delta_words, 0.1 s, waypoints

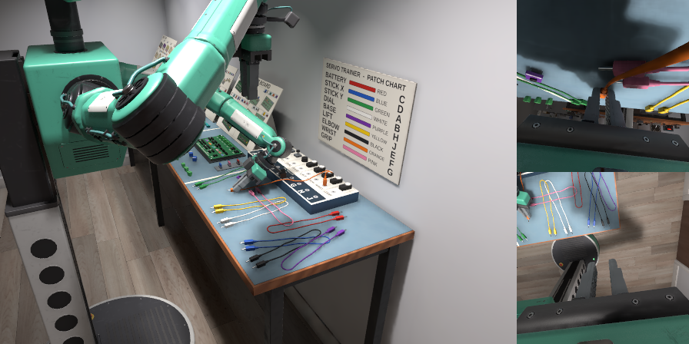R -20 215 819, -1 100 0, 44 0 -90, 19. L -78 653 1198, -71 70 -5, 8 1 -100, 10. Base. Camera 669, 0 44 90, 100 0 0

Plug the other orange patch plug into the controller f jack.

R right 0 tipaway 0 L right 30 up 72 away 5 tipaway 1 ccw 3 tipright 12 close 10 B500500500
